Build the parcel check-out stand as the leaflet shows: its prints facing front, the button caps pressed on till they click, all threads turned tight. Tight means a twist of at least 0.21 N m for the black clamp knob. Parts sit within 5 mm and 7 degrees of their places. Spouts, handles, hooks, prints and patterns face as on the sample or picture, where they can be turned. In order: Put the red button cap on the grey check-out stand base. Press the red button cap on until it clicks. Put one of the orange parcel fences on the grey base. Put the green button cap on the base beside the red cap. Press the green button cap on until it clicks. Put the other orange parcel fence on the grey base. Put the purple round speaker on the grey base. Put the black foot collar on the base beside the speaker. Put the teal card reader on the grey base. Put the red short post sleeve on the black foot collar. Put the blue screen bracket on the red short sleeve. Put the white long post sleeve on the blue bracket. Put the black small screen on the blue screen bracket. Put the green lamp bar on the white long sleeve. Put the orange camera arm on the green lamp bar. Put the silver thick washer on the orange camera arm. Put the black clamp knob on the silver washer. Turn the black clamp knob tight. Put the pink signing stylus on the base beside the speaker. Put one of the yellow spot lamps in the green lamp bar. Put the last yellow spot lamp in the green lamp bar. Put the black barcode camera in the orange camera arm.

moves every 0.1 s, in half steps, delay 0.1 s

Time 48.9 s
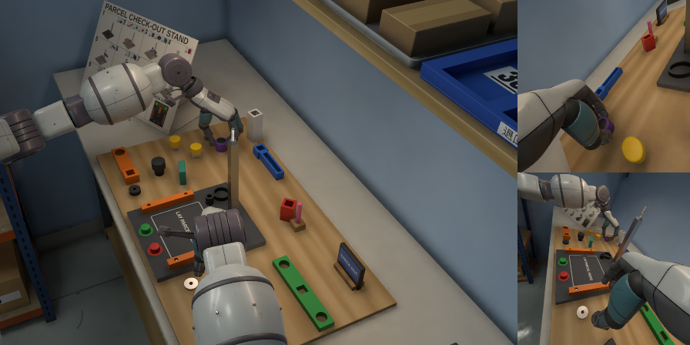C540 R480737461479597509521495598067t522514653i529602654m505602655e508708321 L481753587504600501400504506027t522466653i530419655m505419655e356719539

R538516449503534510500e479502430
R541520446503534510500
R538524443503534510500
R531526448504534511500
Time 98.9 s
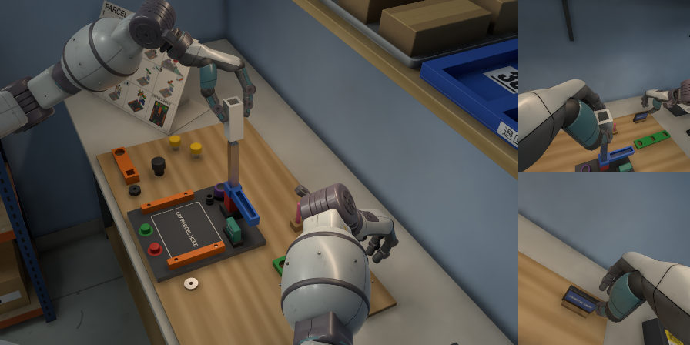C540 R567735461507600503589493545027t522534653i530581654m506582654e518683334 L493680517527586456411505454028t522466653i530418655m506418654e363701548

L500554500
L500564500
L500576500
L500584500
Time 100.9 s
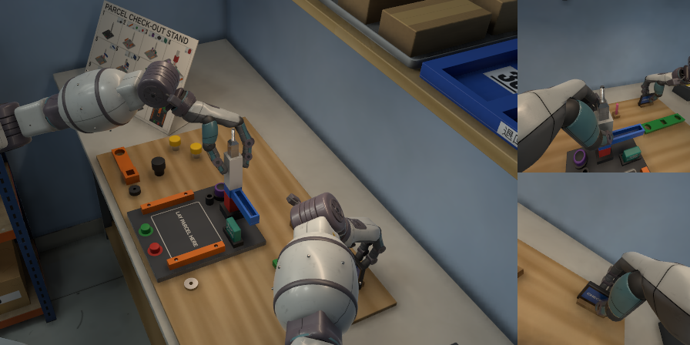C540 R563749469507600503589493545021t522537653i530579654m506579654e517689340 L493716517527586457411505455033t522469653i530416655m506416655e348714541

Rt500504500i500496500m500495500 Lt500506500i500493500m500493500
Rt500504500i500496500m500495500 Lt500507500i500492500
Rt500504500i500496500m500495500 L499498502t500505500i500496500
Rt500505500i500496500m500495500 L490492523t500502500
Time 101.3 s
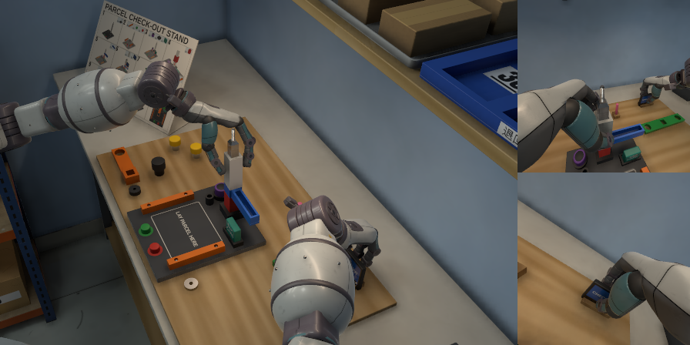C540 R562751470507600503589492545012t522542653i530574654m506573655e516691341 L493716516527586457411505455045t522474653i530409655m506410655e348714541

Rt499500500i500496500m500500499 L480488545
Ri500495500m500501499 L465488564t500503500i500497500m500497500
Rt500506498i500498499m500497499 L451492568503500500500t500503500m500496500
Rt501514496i500495498m500494499 L435506563506500502500
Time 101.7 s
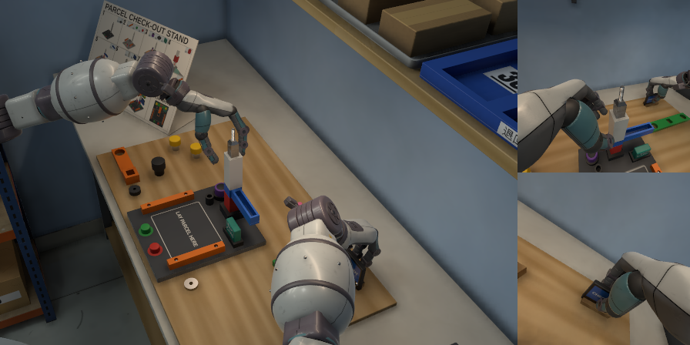C540 R563751470507600503589492545010t521541654i530571655m506572654e516691341 L487714527527586457411505455049t522476653i530407655m506408655e343710543

Rt502521493i500492496m500492498 L422522553509500505500e407438511
R500500500t502521493i500489496 L420532543511500506500t500501500
L423532539511500506500
Rm501493497 L437528531508500506500
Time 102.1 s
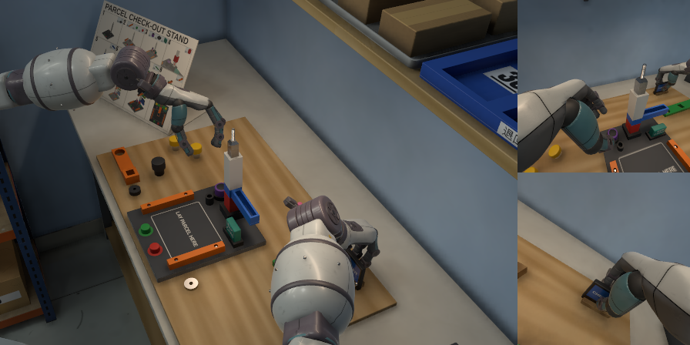C540 R562751470507600503589492545007t522544653i530571654m505571655e517691341 L471719538524590463411506455053t521478653i530406655m506405655e324698545

L453522521508498506500e452432503
L462520516506500505500e461424504
L465516515508500503500
L465518515508500503500e470460496
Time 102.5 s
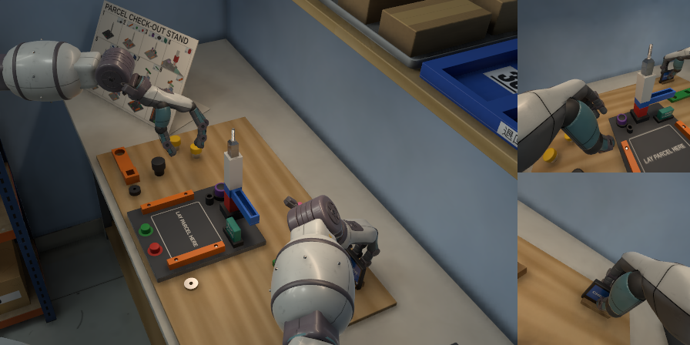C540 R563751470507600503589492545007t522544653i531571654m506571655e516691341 L461723543522592468411505455053t521478653i530406655m506405655e311682545

L459522516508500506500e470520484
L451526523509500507500e466574468
L446526526512500507500e464586459
L436534529517500508500e461572456
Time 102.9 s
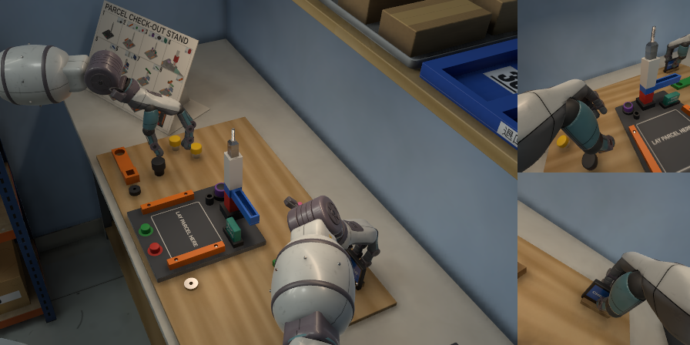C540 R563751469507600503589492545007t522544653i531571654m506571655e517691341 L452728547518595474411505455053t521478653i530406655m506405655e304684542

L425538533520500511500e452552454
L416546535523500513500
L415544537523500513500
L416544535523500513500
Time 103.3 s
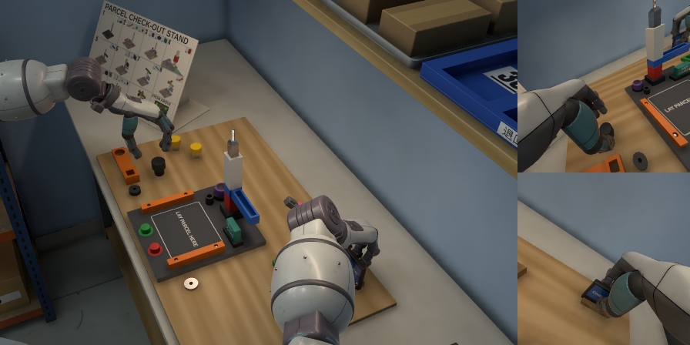C540 R563751470507600503589492545007t522544653i531571654m506571655e516691341 L435737555511599489410505456053t521478653i530406655m506405655e294698531

L420542533521500512500
L434534529515500510500
Rt503519494m500492496 L450526521508500506500
L472516513505500504500
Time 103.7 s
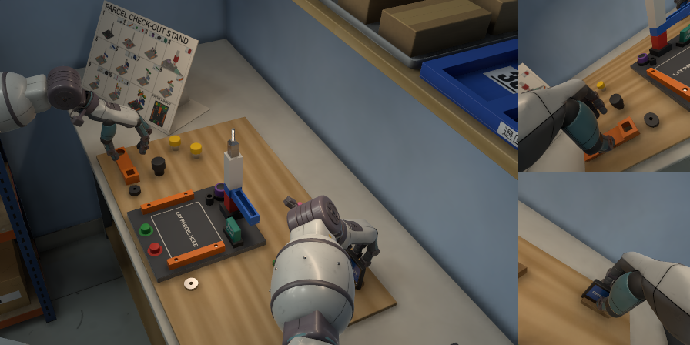C540 R562751470507600503589492545007t522544653i531571654m506571655e516691341 L419745562505600501410505456053t521478653i530406655m506405655e284705520

L489508504
hold
hold
R500496500
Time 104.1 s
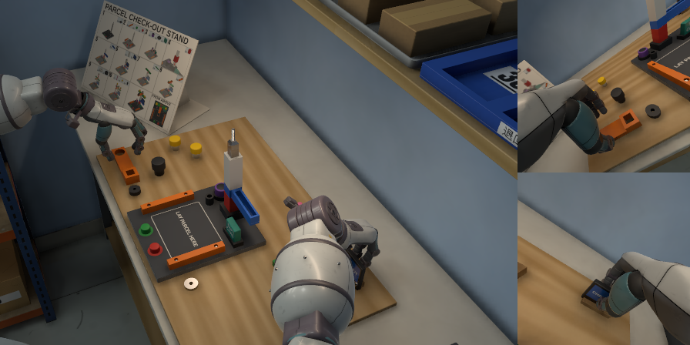C540 R562751470507600503589492545007t522544653i531571654m506570654e516691341 L416746563504600503410504456053t521478653i530406655m506405655e282706517

R500482500
R499464502
R493450502
R481444508e508474503
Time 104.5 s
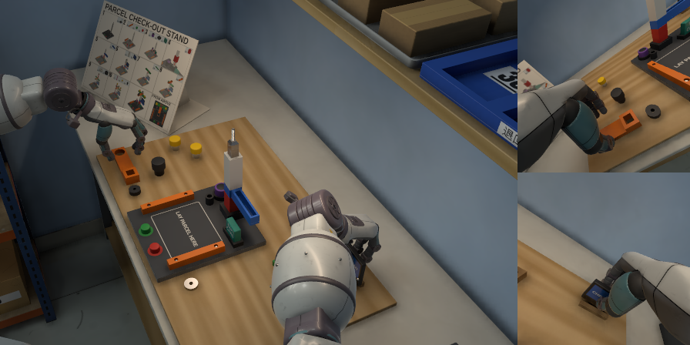C540 R562746470507600503589492545006t522544653i531571654m506570654e517689341 L416746563503600503410504456053t521478653i530406655m506405655e282706518

R458440520500500497500e507472513
R433436533e507476523
R416440541502498497500e504484531
R410446546504498495500e501488537
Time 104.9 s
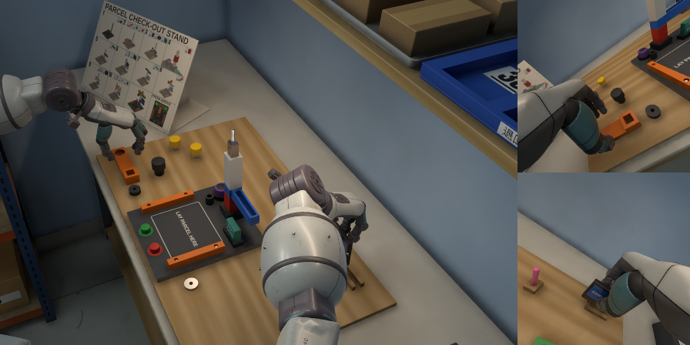C540 R552733475509600504589490545006t522544653i531571654m506570654e518684344 L416746563503600503410504456053t521478653i530406655m506405655e282706518

R407450546506500492500e499490543
R404456544506500492500e500494546
R403456545507500491500e497494549
R401460544507498488500e495496555
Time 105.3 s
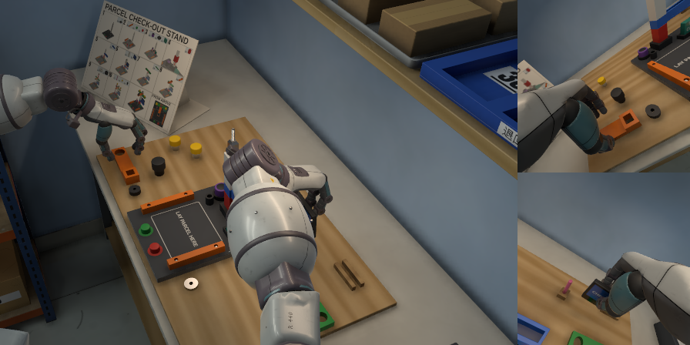C540 R532722484515599509588483545006t522544653i531571654m506570654e518682352 L416746563503600503410504456053t521478653i530406655m506405655e282706518

R400468543507498488500e491498559
R397482543507500491500e487506564
R398488542507500491500e485508567
R406498538507498491500e482512565
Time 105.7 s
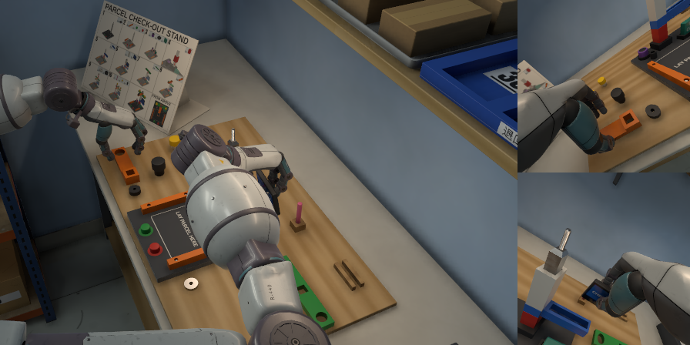C540 R511716494523596515586473544006t522544653i531571654m506570654e517682364 L416746563503600503410504456053t521478653i530406655m506405655e282706518

R435516527505498494500e485516544
R469526514502500497500e490516523
R490524503
hold
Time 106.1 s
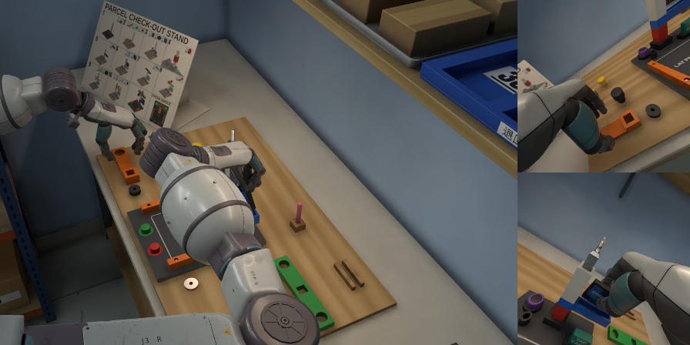C540 R499720499527594518584467543006t522544653i531571654m506570654e513685374 L416746563503600503410504456053t521478653i530406655m506405655e282706518

L500500500
hold
hold
R500504500499496502500
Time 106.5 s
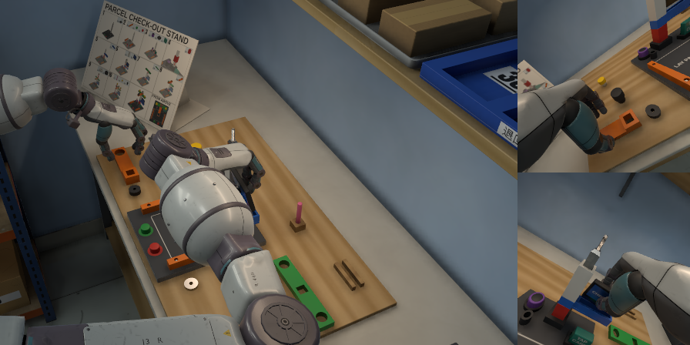C540 R499720499527595518584468543006t522544653i531571654m506570654e513686374 L416746563503600503410504456053t521478653i530406655m506405655e282706518

R503506500498494503500
R504508498
R501508498499498502500
R497508495
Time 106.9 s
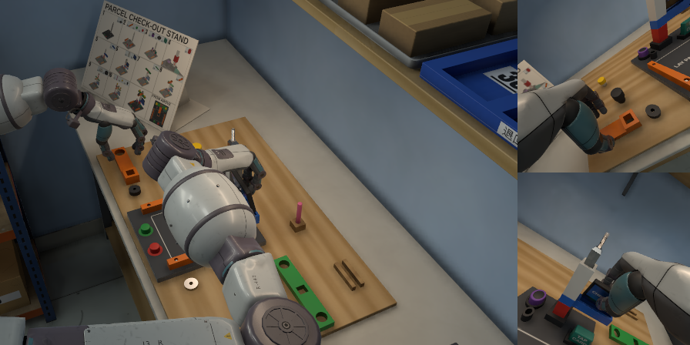C540 R499721499525595518583469546006t522544653i531571654m506570654e514686373 L416746563503600503410504456053t521478653i530406655m506405655e282706518

R496502492
R497500490
hold
R503502500498500503500
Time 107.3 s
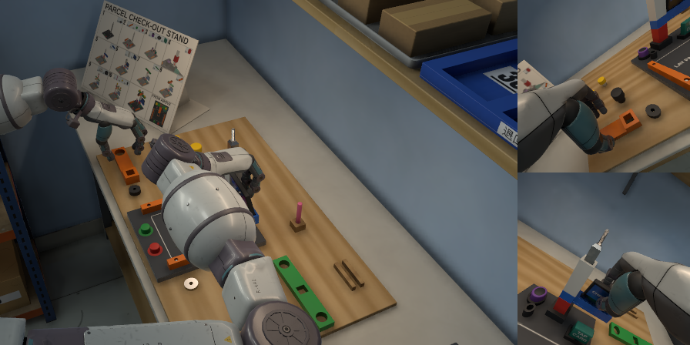C540 R499722497525595518583470546006t523544653i531571654m506570654e514687372 L416746563503600503410504456053t521478653i530406655m506405655e282706518

R506504505493500509500
R508506509488500516500
R510506510486500517500e499488514
R510504510488500516500
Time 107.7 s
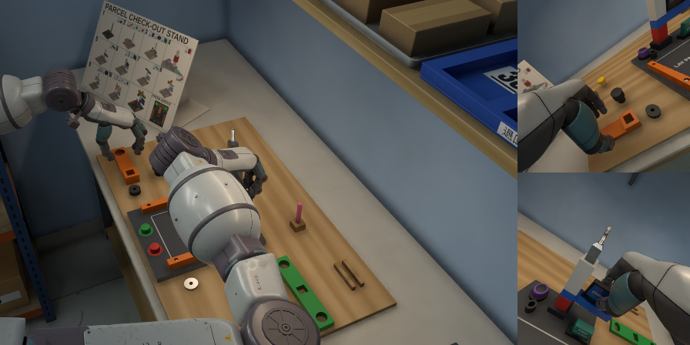C540 R500723498517598512585480548006t523544653i531571654m506570654e513687373 L416746563503600503410504456053t521478653i530406655m506405655e282706518

R509504507486500514500
R508506506489500514500t501519494i499489496m501492496
R505506507493500509500
R502510501498500503500
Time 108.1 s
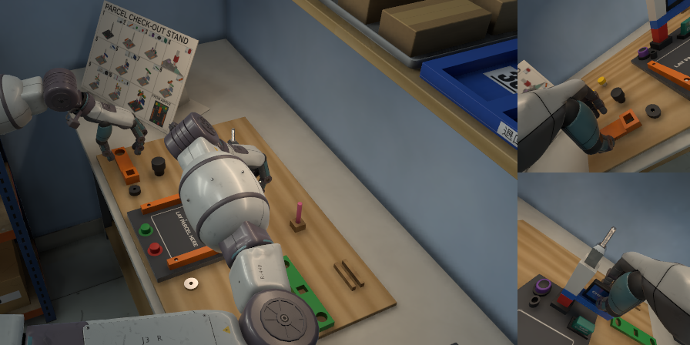C540 R501725500506600503587493549006t522543653i530571654m506570654e513685376 L416746563503600503410504456053t521478653i530406655m506405655e282706518

R500512500
R500512500
R500508500
R500504500
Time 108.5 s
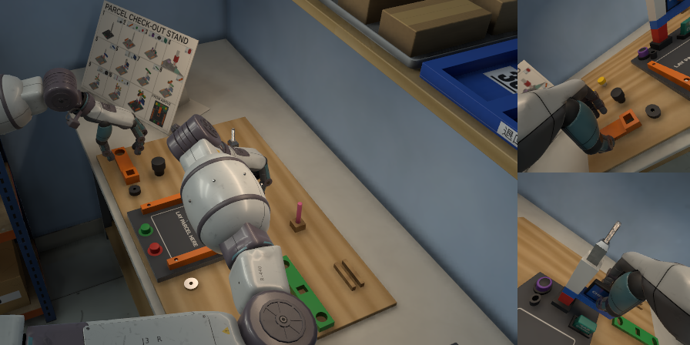C540 R501727500506600502587494549006t522544653i530571654m506570654e512687376 L416746563503600503410504456053t521478653i530406655m506405655e282706518

hold
hold
Rt500511497i499493498m500495498
Rt500502500i500499500m500499500
Rt500499500i500501500m500501500
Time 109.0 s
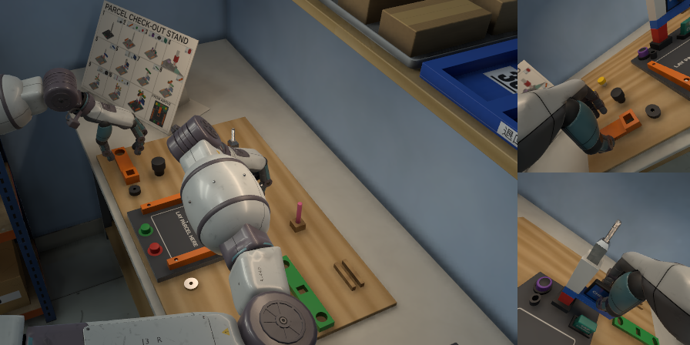C540 R501727500506600503587494549007t522543654i530571654m506570654e512687376 L416746563503600503410504456053t521478653i530406655m506405655e282706518

hold
Rt500500499i500501499m500501499
Rt500499500i500501500m500501500
Rt500496500i500504500m500504500
Rt500493499i500508500m500508500
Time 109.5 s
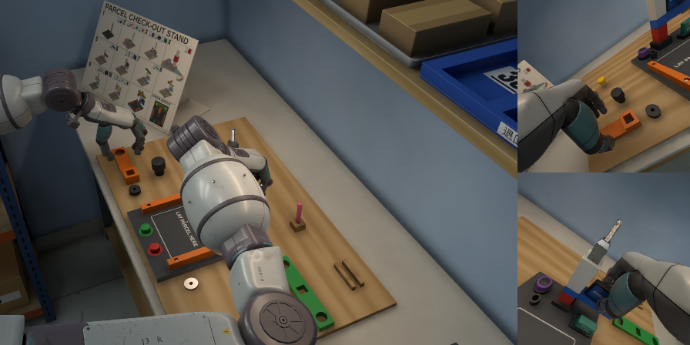C540 R501728500506600502587494549011t522541654i530573654m506572654e512687376 L416746563503600503410504456053t521478653i530406655m506405655e282706518

Rt500495499i500506500
Rt500498500
hold
hold
R502492497
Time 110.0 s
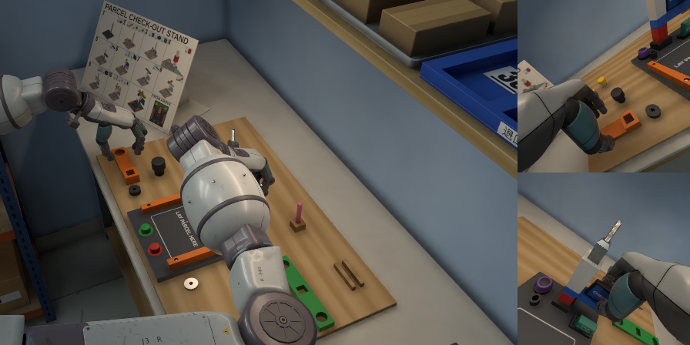C540 R501727500506600502587494549024t522536653i530580654m506580654e512687376 L416746563503600503410504456053t521478653i530406655m506405655e282706518

R507470488
R512446479t500497500i500503500m499503500e515468481
R516430470t500494500i500506500m499506500e517458475
R525440459t500491500i500509500m500509500e517468462
